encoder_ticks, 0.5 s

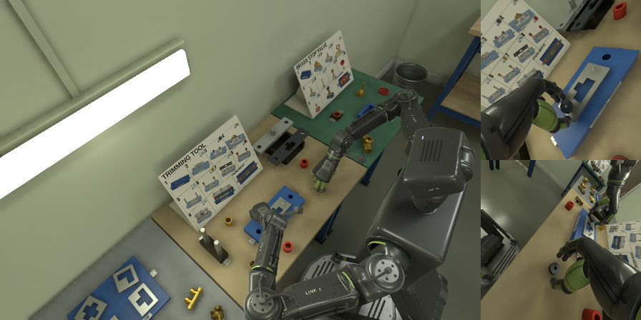R joints 82 66 -100 129 92 -45 -25, 322 -144 41, -1 -1 -100, 13 99 -1, 46, tips 15 16 124, 24 77 126, 6 78 125, -10 40 66, -21 39 60. L joints 97 54 -113 123 54 -46 53, 442 143 58, 0 0 -100, -85 53 0, 39, tips 15 -20 124, 23 -74 125, 6 -74 125, -10 -41 66, -21 -39 59. Torso joints 445. Base. Camera 167 585 1143, 39 -47 -79, -81 -58 -6
2986,2796,905,3521,3090,1541,1767,46,15,16,124,24,77,126,6,78,125,-10,40,66,-21,39,60,3149,2665,767,3449,2659,1519,2646,39,15,-20,124,23,-74,125,6,-74,125,-10,-41,66,-21,-39,59,445,0,0,2048

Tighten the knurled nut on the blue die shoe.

2986,2796,905,3521,3090,1541,1767,46,15,16,124,24,77,126,6,78,125,-10,40,66,-21,38,60,3162,2665,788,3475,2658,1468,2697,40,15,-19,124,24,-74,125,6,-74,125,-10,-39,66,-21,-39,59,445,0,0,2048
